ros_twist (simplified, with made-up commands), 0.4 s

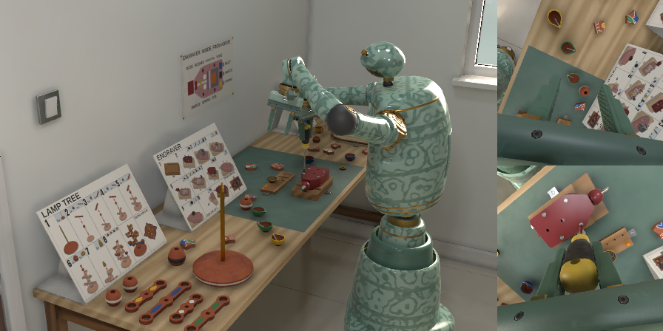R 403 -13 237, -5 3 -100, 58 82 0, 31. L 455 332 374, 20 18 -96, 98 -1 20, 48. Base. Camera 117 2371 1079, 20 -91 -38, -98 -21 1

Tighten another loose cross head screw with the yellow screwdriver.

right_twist: {linear: {x: 0.001, y: 0.000, z: -0.022}, angular: {x: 0.01, y: -0.01, z: -0.48}}
right_gripper: {position: 0.000}
left_twist: {linear: {x: 0.000, y: 0.000, z: 0.000}, angular: {x: 0.00, y: 0.00, z: 0.00}}
left_gripper: {position: 0.048}
cmd_vel: {linear: {x: 0.000, y: 0.000}, angular: {z: 0.000}}
